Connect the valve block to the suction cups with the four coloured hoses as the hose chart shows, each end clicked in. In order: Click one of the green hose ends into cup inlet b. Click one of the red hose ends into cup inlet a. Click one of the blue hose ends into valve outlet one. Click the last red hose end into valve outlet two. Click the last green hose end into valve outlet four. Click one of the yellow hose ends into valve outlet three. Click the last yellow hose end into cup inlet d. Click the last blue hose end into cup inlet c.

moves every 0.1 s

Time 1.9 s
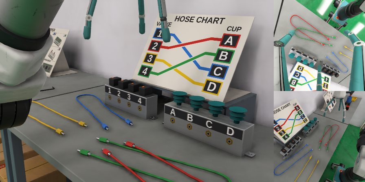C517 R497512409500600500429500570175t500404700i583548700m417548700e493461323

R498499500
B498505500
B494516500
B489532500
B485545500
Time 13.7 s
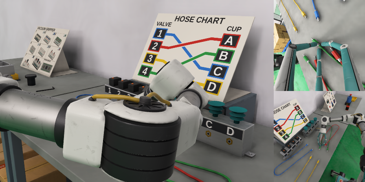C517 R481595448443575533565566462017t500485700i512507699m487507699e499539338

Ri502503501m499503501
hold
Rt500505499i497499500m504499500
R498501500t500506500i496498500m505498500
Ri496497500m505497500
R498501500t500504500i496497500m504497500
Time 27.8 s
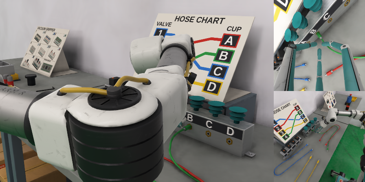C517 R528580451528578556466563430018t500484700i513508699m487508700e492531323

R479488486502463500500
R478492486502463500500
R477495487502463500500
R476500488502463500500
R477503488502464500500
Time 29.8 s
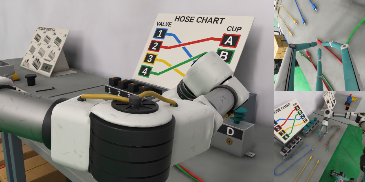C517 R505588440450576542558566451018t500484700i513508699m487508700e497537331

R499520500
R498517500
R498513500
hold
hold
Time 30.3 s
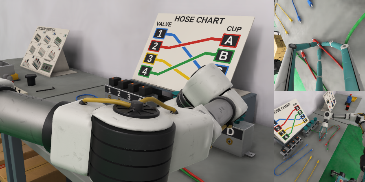C517 R505595440450575542558566451018t500484700i513508699m487508700e496538331

hold
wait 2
R499500500t500503500i498499500m503499500
Rt500506500i496498500m504498500
R499501500i496498500m504498500
Rt500506500i496498500m504498500
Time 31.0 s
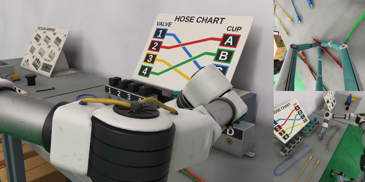C517 R505595440450576542558566451009t500490700i510505699m490505699e496538331

Rt500502500i496498500m504498500
Rt500501499i496498500m505498500
Ri496498500m505497500
Ri495497500m506497500
Ri494498499m507497499
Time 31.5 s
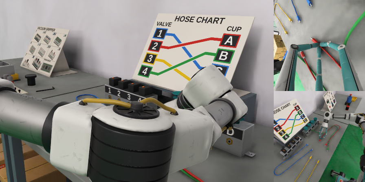C517 R505596440450575542558566451004t500491699i508502700m493503701e496539331

Rt500499501i493498499m508497499
Ri492498499m505499499
Rt500499500m504500498
R498499500t500506498i488497496m512496495
Rt500518493i474488487m528487487
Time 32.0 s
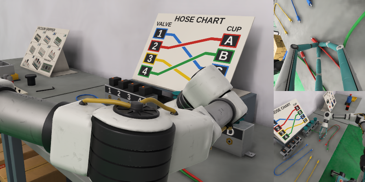C517 R505596440450576542558566451003t500491699i507501701m492501701e496539331

R498498500t500531485i459479474m545478473
R499492500t500537480i449474463m554472462
R499484500
R499476500t500532483m553473463
R498472500
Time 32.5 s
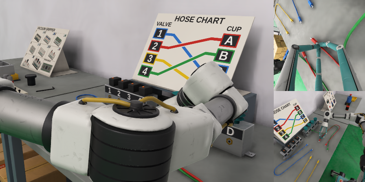C517 R505593440450576542558566451000t500498696i506500700m494500701e496538331

R498471501
R498475500
R498482500
hold
hold
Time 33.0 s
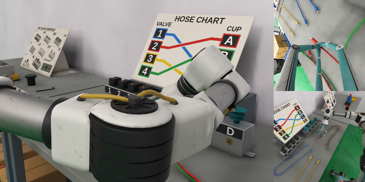C517 R505584440450576542558565451000t500498696i506500700m494500701e497536331

hold
hold
R500498502500506500500
R500497505500513500500
R501497507499523499500
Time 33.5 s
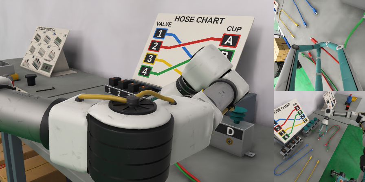C517 R505584441453576546554566447000t500498696i506500700m494500701e496536330

R501497509499529499500
R501498511499534499500
R501498512499535499500
R501499513499536499500
R500499514499536499500
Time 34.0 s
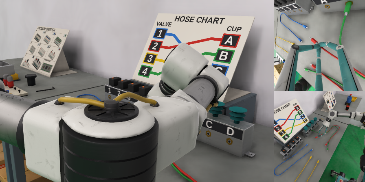C517 R508584447479577560526563427000t500498696i506499700m494500700e491534321

R500500515499536499500
R500500516499536499500
R501501516499536499500
R501501516499536500500e507494511
R501502516499536500500e510494516
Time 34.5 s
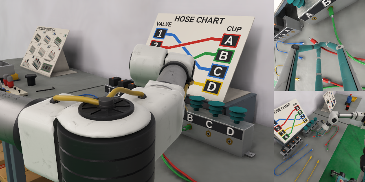C517 R511585452506579561493562422000t500498696i507499700m494500700e490533320

R501502516499536500500
R501503517498536500500
R503503517498537500500
R503503516499537500500
R503502515499536500500
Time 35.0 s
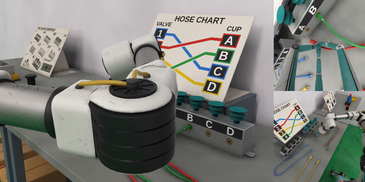C517 R514587458535580548453560435000t500498696i507499700m495500700e497531333

R502501512500533500500
R501501510500527500500e514496541
R500500506500519500500
R499499503
hold
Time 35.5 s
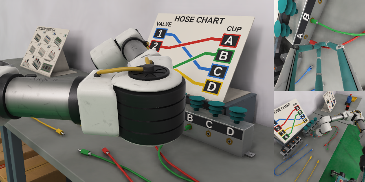C517 R516588460548580536436560451000t500498696i507498700m495500700e503530348

hold
hold
hold
R502499506497505502500
R505499512495511503500
R507499515495514504500
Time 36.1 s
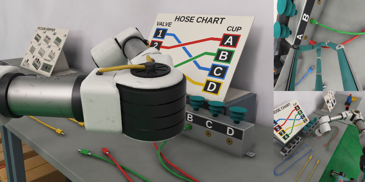C517 R516588461548581533434558452000t500498696i507498700m495500700e504530352

R506498513495513504500
R503497507497509503500
hold
hold
hold
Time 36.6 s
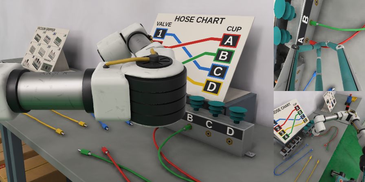C517 R518588464548585522426553459000t500498696i507498700m495500700e505529361

hold
R500499500
hold
R502500501
R502499502
R502499503
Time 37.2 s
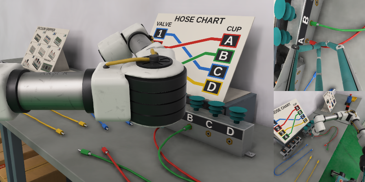C517 R519589464548585522426553459000t500498696i507498700m495500700e505529361

R501498503
R501499502502497497500
R500499501505494495500
R499500499507492492500
R499499500508492492500
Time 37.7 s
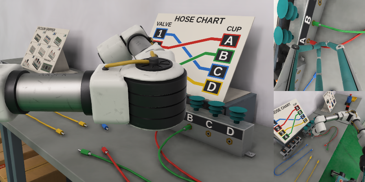C517 R520589465550582528430557458000t500498696i507498700m495501700e505530359

R501499502506494494500
R504499505
R507498507
R508497509
R508497510
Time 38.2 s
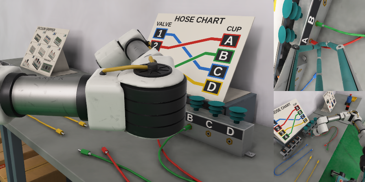C517 R521588466552578534435562457000t500499695i507499700m495502701e504531355

R508497510
R509497510
R510497510
R510497509
R510497509
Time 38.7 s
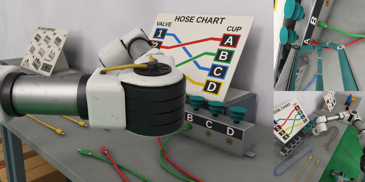C517 R523588468552579534434562456000t500502695i507502700m496505701e505531357

R509497509i448472464
R508498508
hold
hold
Rt500527485
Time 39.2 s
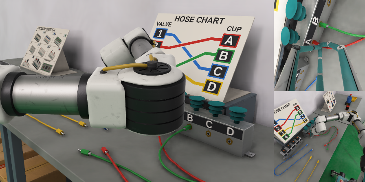C517 R524588469551579534434561456000t500502694i508503700m496506701e505531358

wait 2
R505499504
R503499502
R499500499
R496500496
R495500495
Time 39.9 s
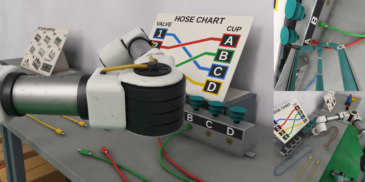C517 R523588468552578534435562457000t500502695i508501700m496504701e505531357

R495500495e498498493
R496500497
R497499498
hold
hold
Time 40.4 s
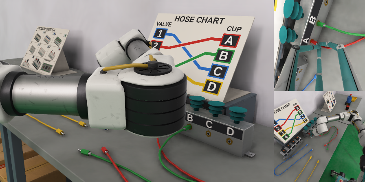C517 R522588467552578535435563457000t500500695i507499700m495502701e504530355

hold
hold
hold
R498499498
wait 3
Ri449476464m551472463
Rt500520490i460483476m539479475
Rt500501499i485497491m514494491
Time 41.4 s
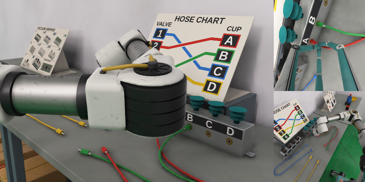C517 R522588467552578535435563457000t500500695i507499700m495502701e504530355

Rt500487504i504508499m495505499
Rt500485505i506510500m492507499
R498498500t500483505i507511500m491507499
Rt500494501i506508500m494504500
Rt500500499i502503500m499501500
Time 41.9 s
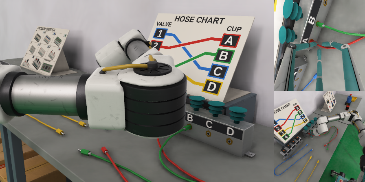C517 R522588466552578535435563457022t500482700i514509699m486508699e504530355

Ri499499501m501499501
hold
Rt500501500i499498500
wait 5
R499499501
hold
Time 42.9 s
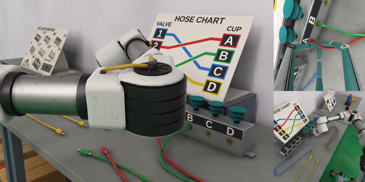C517 R522588467552578535435563457018t500485699i514508699m487508700e504530355

hold
hold
hold
Re500496497
Re499487499
Re499478498
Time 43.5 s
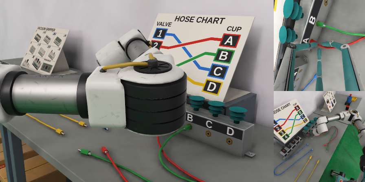C517 R522588467552578535435563457018t500485699i514508699m487508700e504529355

R498498500e498472499
Re497469501
Re497469500
Re496469502
Re495469504
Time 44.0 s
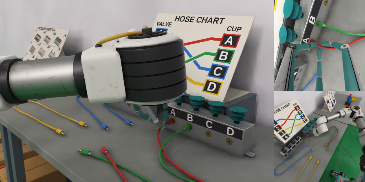C517 R522588467553578535435563457018t500485699i514508699m487508700e503517356

hold
hold
hold
hold
hold
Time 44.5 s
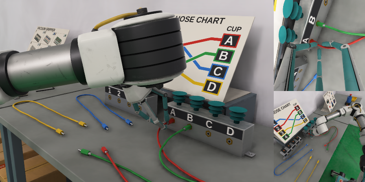C517 R522589467552578534435563457018t500485699i514508699m487508700e502511357

R496490500500506499500
R492482502500513499500
R485473507500522499500
R479468513500528499500
R472469521500532499500e493472575
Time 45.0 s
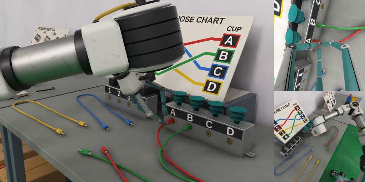C517 R519582467558578524429563470018t500485699i514508699m487508700e502507367

R466472529500534499500e488474586
R461479535500535499500e481480594
R459486538500536499500e475489596
R459495540500535498500e469496595
R460502541500535498500e461495591
